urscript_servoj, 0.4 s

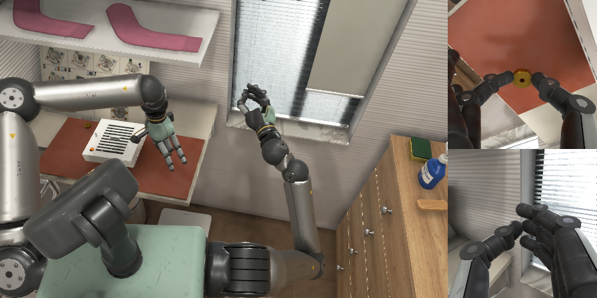R joints 19 37 9 129 -37 -32 149, 635 -262 230, 95 30 10, 30 -95 7, 0, tips 0 -8 144, 23 2 146, 0 6 147, -23 2 146. L joints 133 9 -114 96 -70 40 38, 498 11 102, 0 0 -100, 73 69 1, 19, tips 0 20 145, 23 -78 145, 0 -17 146, -23 -84 143. Torso joints 565. Base. Camera -184 -181 944, 63 -1 -77, 2 -100 2
servoj([0.3264, 0.6438, 0.1620, 2.2600, -0.6507, -0.5618, 2.5969]) # right
rq_move(255) # right
set_thumb([0.000, -0.008, 0.144]) # right
set_index([0.023, 0.002, 0.146]) # right
set_middle([0.000, 0.006, 0.147]) # right
set_ring([-0.023, 0.002, 0.146]) # right
servoj([2.3212, 0.1576, -1.9824, 1.6674, -1.2256, 0.7032, 0.6668]) # left
rq_move(216) # left
set_thumb([0.000, 0.020, 0.145]) # left
set_index([0.023, -0.078, 0.145]) # left
set_middle([0.000, -0.017, 0.146]) # left
set_ring([-0.023, -0.084, 0.143]) # left
set_torso([0.565])
set_base([0.000, 0.000, 0.0000])

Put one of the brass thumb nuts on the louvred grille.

servoj([0.3248, 0.6432, 0.1623, 2.2597, -0.6495, -0.5612, 2.5951]) # right
set_thumb([0.000, -0.006, 0.143]) # right
set_middle([0.000, 0.003, 0.145]) # right
servoj([2.3644, 0.1876, -2.0169, 1.6628, -1.2321, 0.7402, 1.2300]) # left
rq_move(245) # left
set_thumb([0.000, 0.012, 0.142]) # left
set_index([0.023, -0.078, 0.144]) # left
set_middle([0.000, -0.005, 0.141]) # left
set_ring([-0.023, -0.090, 0.139]) # left
set_base([0.000, 0.000, -0.0003])
